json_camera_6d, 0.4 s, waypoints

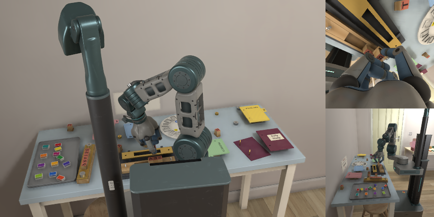R -40 161 1334, 31 75 59, 94 -34 -5, 0, tips 0 23 128, 18 0 159, 0 -17 94, -19 0 159. Base. Camera 920, -4 -86 -52
{"arm": {"position": [-0.040, 0.161, 1.334], "rotation": [-0.160, -0.571, 0.805, 0.939, -0.341, -0.054], "gripper": 0.000, "thumb": [0.000, 0.023, 0.128], "index": [0.018, 0.000, 0.159], "middle": [0.000, -0.017, 0.094], "ring": [-0.019, 0.000, 0.159]}, "base": [0.000, 0.000, 0.000]}

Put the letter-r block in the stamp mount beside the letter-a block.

{"arm": {"position": [-0.076, 0.190, 1.314], "rotation": [-0.170, -0.563, 0.809, 0.939, -0.341, -0.040], "gripper": 0.001, "thumb": [0.000, 0.026, 0.125], "index": [0.011, 0.000, 0.156], "middle": [0.000, -0.019, 0.094], "ring": [-0.012, 0.000, 0.156]}, "base": [0.000, 0.000, 0.000]}
